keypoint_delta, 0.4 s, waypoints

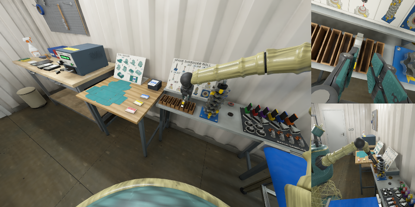R 251 494 676, 25 86 44, 88 -1 -48, 29. Base. Camera 615, 0 65 76, 100 0 0

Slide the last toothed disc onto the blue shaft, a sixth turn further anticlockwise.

R493532523492504492493506494 B500500500
